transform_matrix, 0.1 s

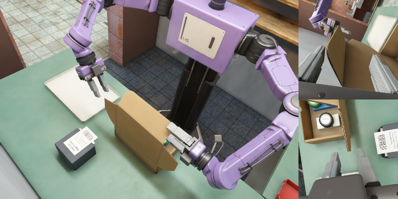R 587 -151 244, 4 50 -87, 100 -8 0, 31. L 562 163 254, -8 -100 0, -17 1 -99, 79. Base. Camera 943 289 886, -54 -33 -77, -62 78 10
right matrix: 0.065 0.997 0.037 0.587 0.863 -0.075 0.500 -0.151 0.502 -0.001 -0.865 0.244; gripper: 0.031
left matrix: -0.982 -0.171 -0.083 0.562 0.082 0.015 -0.997 0.163 0.171 -0.985 0.000 0.254; gripper: 0.079
base: 0.000 0.000 0.000

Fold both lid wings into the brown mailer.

right matrix: 0.065 0.997 0.037 0.587 0.862 -0.075 0.501 -0.151 0.502 -0.001 -0.865 0.244
left matrix: -0.982 -0.170 -0.087 0.562 0.085 0.015 -0.996 0.164 0.171 -0.985 0.000 0.255
